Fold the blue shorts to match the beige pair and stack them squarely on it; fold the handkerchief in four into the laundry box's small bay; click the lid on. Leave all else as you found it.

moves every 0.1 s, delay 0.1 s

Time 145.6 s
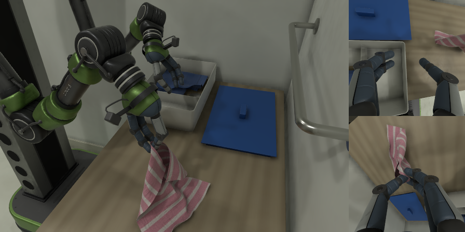C535 R492598360517598495419517556000t500495646i512503648m488503648e409605391 L502600433546582465459485410053t500535646i512466647m488466647e423611499

R499489500e500491500 L499500500e496492502
R499486501e499487500 Le493488504
R499484501e499484500 Le491485505
R499481501e499481500 Le490483505
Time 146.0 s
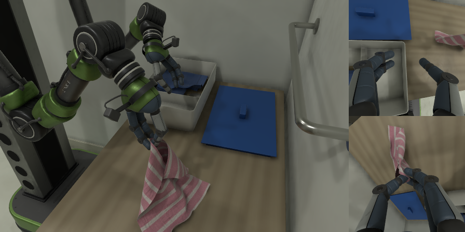C535 R492594360517598495419517556000t500495646i512503648m488503648e409601391 L502600432546582465459485410053t500535646i512466647m488466647e421607500

R499478501e500479500 Le489480506
R499476500e500477500 Le489478506
R499475500e500475500 Le488477506
R499474500e500474500 Le489476506
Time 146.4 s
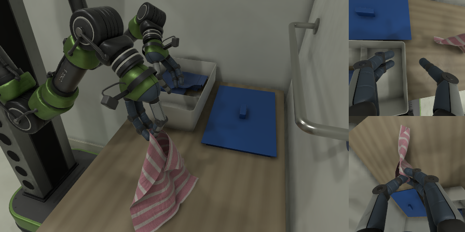C535 R492586360517598495419517556000t500495646i512503648m488503648e409593391 L502600432546582465459485410053t500535646i512466647m488466647e417600502

R499473501e500474500 Le489475506
R499472501e500474500 Le490475506
R499472501e500474500 Le491475505
R499474500e500474500 Le492475505
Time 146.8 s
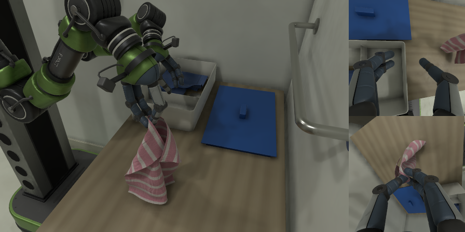C535 R492577360517598495419517556000t500495646i512503648m488503648e409584391 L502600432546582465459485410053t500535646i512466647m488466647e413591504

R499475500e499475500 Le492475504
R500477500e499476500 Le493476504
R499479501e499478500 Le495478503
R499481501e500481500 L499499501e496481502
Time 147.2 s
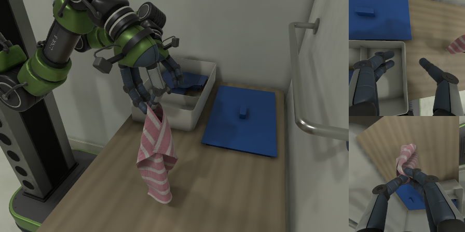C535 R492569360517598495419517556000t500495646i512503648m488503648e409575391 L502601432546582465459485410053t500535646i512466647m488466647e410583506

R499484501e500485500 Le497485501
R499487500e500488500 Le499488501
R499491500e500491500
R499494500 L499498500
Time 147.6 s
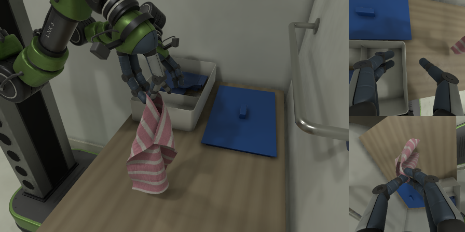C535 R492564360517598495419517556000t500495646i512503648m488503648e408571391 L502601433546582465459485410053t500535646i512466647m488466647e409578506

hold
hold
hold
hold
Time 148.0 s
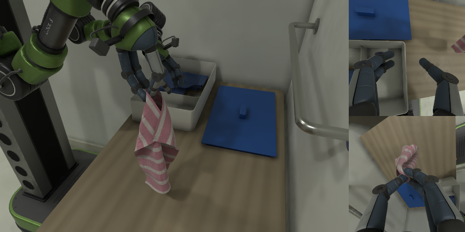C535 R492563360517598495419516556000t500495646i512503648m488503648e408570391 L502600432546582465459485410053t500535646i512466647m488466647e409578506

hold
hold
hold
hold
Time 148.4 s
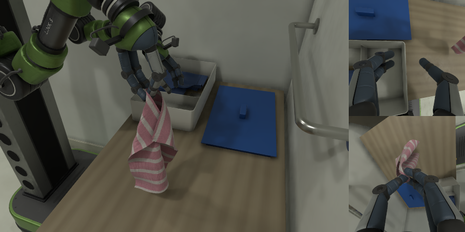C535 R492563360517598495419516556000t500495646i512503648m488503648e409570391 L502600432546582465459485410053t500535646i512466647m488466647e409578506

hold
hold
hold
hold
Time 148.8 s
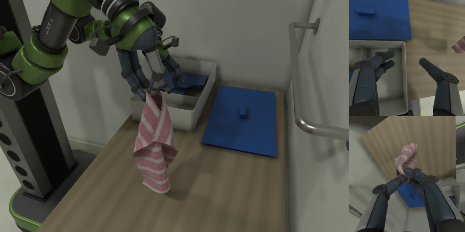C535 R492563360517598495419517556000t500495646i512503648m488503648e409570391 L502600432546582465459485410053t500535646i512466647m488466647e409578506

hold
hold
hold
hold
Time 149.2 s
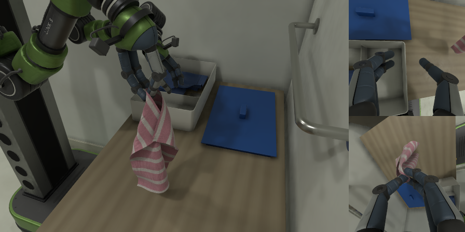C535 R492563360517598495419516556000t500495646i512503648m488503648e409570391 L502600432546582465459485410053t500535646i512466647m488466647e409578506

hold
hold
hold
hold
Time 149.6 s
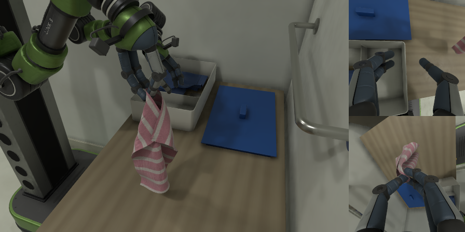C535 R492563360517598495419516556000t500495646i512503648m488503648e409570391 L502600432546582465459485410053t500535646i512466647m488466647e409578506

hold
hold
hold
hold
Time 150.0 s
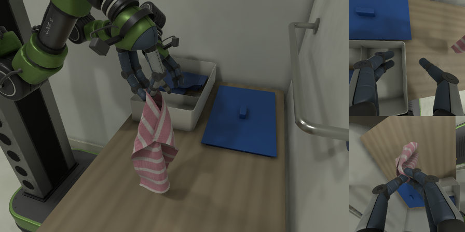C535 R492563360517598495419516556000t500495646i512503648m488503648e409570391 L502600432546582465459485410053t500535646i512466647m488466647e409578506

hold
hold
R499497502500504499500 L494500497499502498500
R500495504501507499500 L488501493498504496500
R500494506501510499500 L483501490497507494500
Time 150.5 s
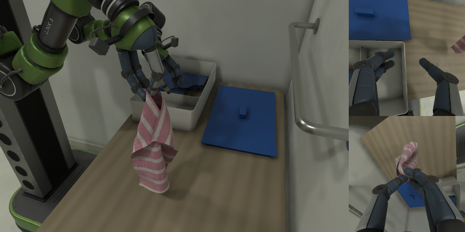C535 R492562360517598495421517559000t500495646i512503648m488503648e409570391 L500600431547581464457485411053t500535646i512466647m488466647e407578507

R500493507502511499500 L481501488496508492500
R500494507502513499500 L480502486495508492500
R500493507502514499500 L479503485495509492500
R500494507502514499500 L480503483495509491500
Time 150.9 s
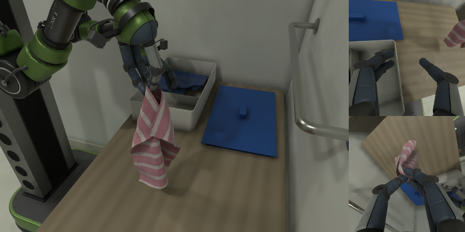C535 R492560362517598495431516570000t500495646i512503648m488503648e411569393 L494601426550574455447486416053t500535646i512466647m488466647e403578510

R500494507502514500500 L480503481494510491500
R500495507503515500500 L481504479494510491500
R500496508503515499500 L481504478494510491500
R500496508502514499500 L483505476495510491500
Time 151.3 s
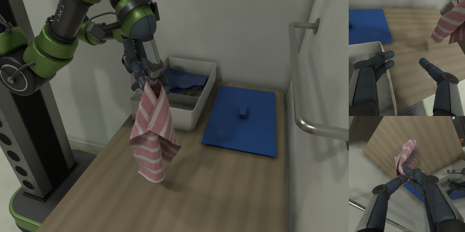C535 R492559365517598495444514582000t500495645i512503648m488503648e414568394 L487602419552565445436487424053t500535646i512466647m488466647e400577513

R500497508502512499500 L484506475495510491500
R500497508502511500500 L484506474496510492500
R501498508502511500500 L484507474496509492500
R501498508501510499500 L485507473496509493500
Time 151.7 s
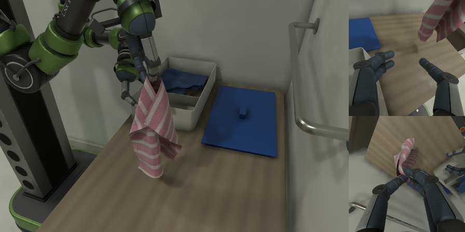C535 R493558367517598495456512589000t500495645i512503648m488503648e416567395 L482604409551557436427491433053t500535646i512466647m488466647e401577513

R500498508501510499500 L486508473496509493500
R500498507501510499500 L487508473496509493500
R500498507502510500500 L488508473497509493500
R500498507502509500500 L489508473497508493500
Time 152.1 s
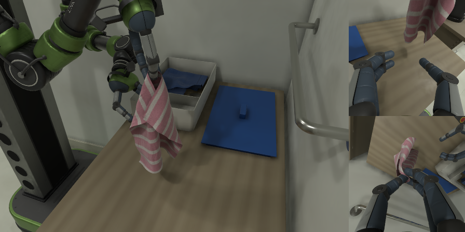C535 R493558370517598494468511594000t500495645i512503648m488503648e418566397 L478607399549550428419495441053t500535646i512466647m488466647e404578511

R500498506502508500500 L490508474497508494500
R500499506501508499500 L491508476497507494500
R500499506501507499500 L493507478497506495500
L495505485498504496500
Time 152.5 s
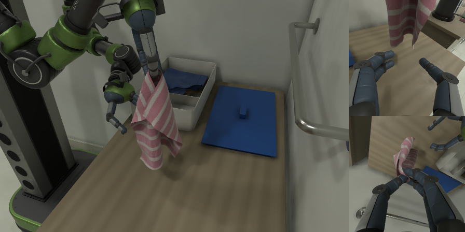C535 R494557372517598494477509597000t500495645i512503648m488503648e419565398 L475610390546544423414499448053t500535646i512466647m488466647e408578507

hold
R499499501500501500500
hold
hold
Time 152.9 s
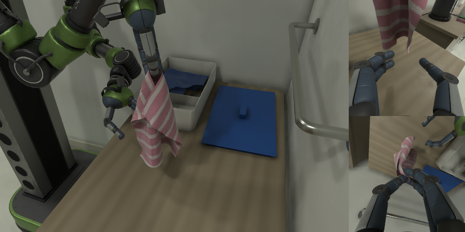C535 R494557372517598495479509597000t500495645i512503648m488503648e420565398 L475611388545542422413501450053t500535646i512466647m488466647e409578506

hold
hold
hold
hold
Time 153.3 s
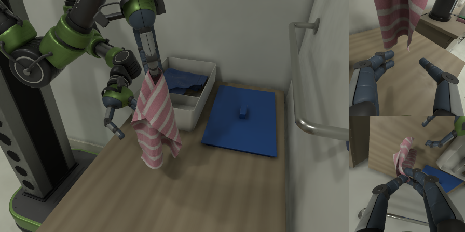C535 R494557372517598495479509597000t500495645i512503648m488503648e420565398 L475611388545542422413500450053t500535646i512466647m488466647e409578506

hold
hold
hold
hold
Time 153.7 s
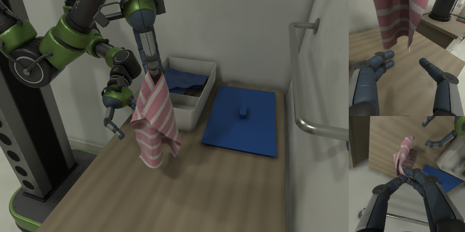C535 R494557372517598495479509597000t500495645i512503648m488503648e420565398 L475611388545542422413500450053t500535646i512466647m488466647e409578506

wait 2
L501501494t500496500i500504500m500505500
L503503488t500495500i500505500
L505505481t500495500i500505500m500505500
L506506479t500495500i500505500m500505500
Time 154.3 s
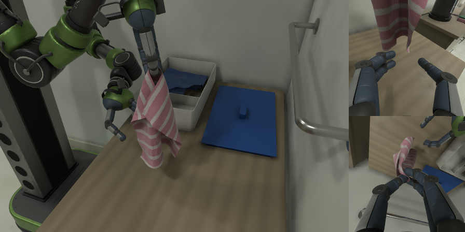C535 R494557372517598494479509597000t500495645i512503648m488503648e420565398 L476612385546542422413500450045t500531646i512470647m488470647e411578503

L507508478t500491498i500507499m500507499
L508508478t500497500i500503500m500503500
L508508478
L509509479m500499500
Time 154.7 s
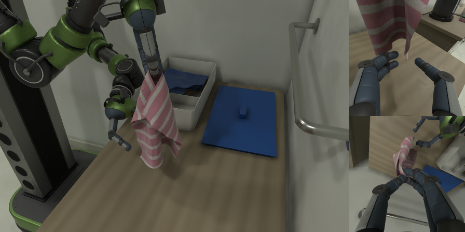C535 R494557372517598494479509597000t500495645i512503648m488503648e420565398 L479615377545542422413500450035t500526645i512474647m488474647e416577496

L509509481
L508508484
L505505490
hold
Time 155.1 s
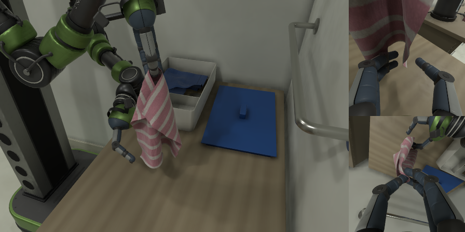C535 R494557372517598495479509597000t500495645i512503648m488503648e420565398 L482618371545542422413500450036t500527646i512474647m488474647e421575490

hold
hold
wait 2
L500499499t500494500i500505500m500505500
L501499498
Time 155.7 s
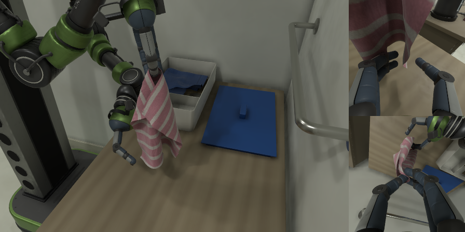C535 R494557372517598495479509597000t500495645i512503648m488503648e420565398 L483618371545542422413500450036t500527646i512474647m488474647e421575490

L501499497i500505500m500505500
L501499497t500494500i500505500m500505500
Lt500494500i500505500m500505500
Lt500494500i500505500m500505500
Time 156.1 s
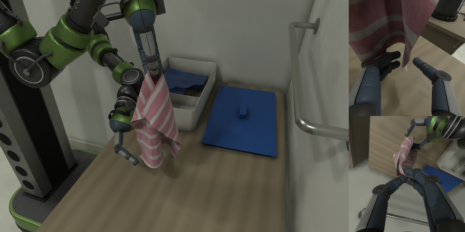C535 R494557372517598495479509597000t500495645i512503648m488503648e420565398 L483618370545542422413500450022t500519646i512480647m488480647e422575489

Lt500494500i500505500m500505500
Lt500494500i500505500m500505500
Lt500494500i500505500m500505500
Lt500494500i500505500m500505500
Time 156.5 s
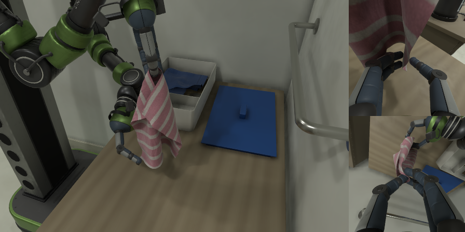C535 R494557372517598495479509597000t500495645i512503648m488503648e420565398 L483618370545542422413500450009t500512646i512486647m488486647e422575489

Lt500494500i500505500m500505500
Lt500495500i500506500m500505500
Lt500494500i500506500m500505500
Lt500495500i500506500m500505500
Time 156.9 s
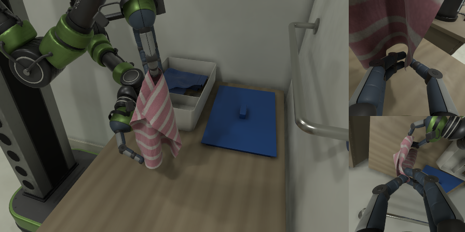C535 R494557372517598495479509597000t500495645i512503648m488503648e420565398 L483618369545542422413500450000t500506646i512491647m488491647e422575489

Lt500495499i500507499m500506499
Lt500497498i500508498m500507499
Lm500507499
Lt500489495i500508496m500507497
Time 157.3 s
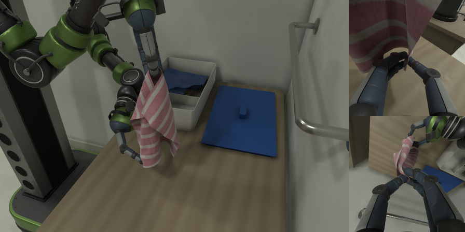C535 R494557372517598495479509597000t500495645i512503648m488503648e420565398 L483618369545542422413500450000t500506647i512494648m488493648e422575489

Lt500476487i500517491m500516491
Lt500466477i500526484m500524485
Lt500465474i500529482m500527483
Lm500526484
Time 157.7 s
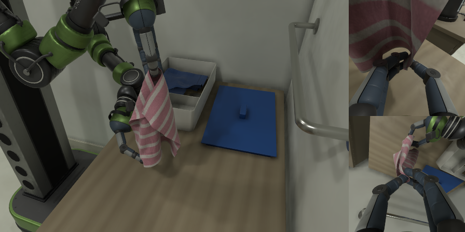C535 R494557372517598495479509597000t500495645i512503648m488503648e420565398 L483618370545542422413500450000t500502645i512495647m488496646e422575489

hold
Lt500469477
hold
hold
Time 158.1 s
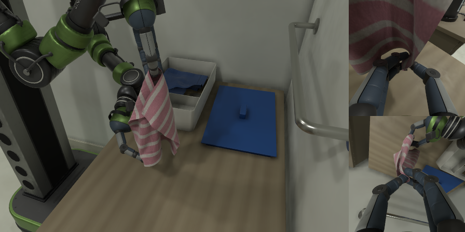C535 R494557372517598495479509597000t500495645i512503648m488503648e420565398 L483618370545542422413500450000t500501644i512495647m488496646e422575489

hold
hold
hold
hold
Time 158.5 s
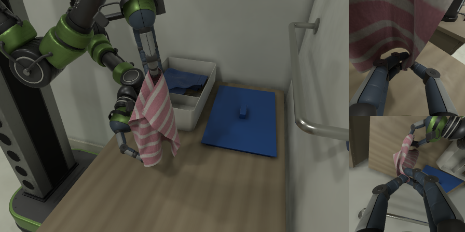C535 R494557372517598495479509597000t500495645i512503648m488503648e420565398 L483618370545542422413500450000t500501644i512495647m488496646e422575489

hold
hold
hold
R498501498500501499500 L499497510501500501500
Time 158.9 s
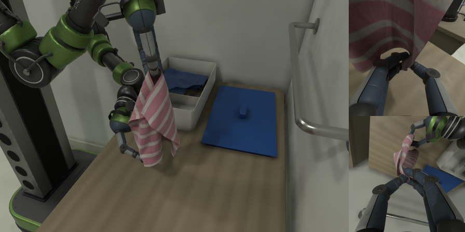C535 R494557372517598495479509597000t500495645i512503648m488503648e420565398 L483618370545542422413500450000t500501644i512495647m488496646e422575489

R496502495500502497500 L499495519502499502500
R494504493499502496500 L499493527504499502500
R493504492499503495500 L499492529504498502500
R493505492499503495500 L499490530504498502500
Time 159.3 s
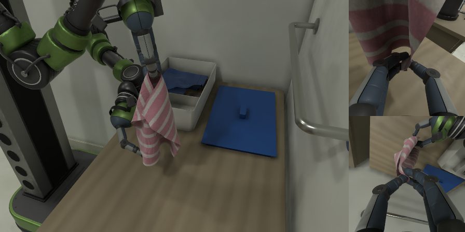C535 R493558370520598494481510598000t500495645i512503648m488503648e417567398 L483617376545546423414500449000t500501644i512495647m488496646e418576494

R494504492499503495500 L499490529504498503500
R494505492499503495500 L500490528505498503500
R494505492499504495500t500533476 L501490525505498502500
R494505492499504495500 L502489522507499500500
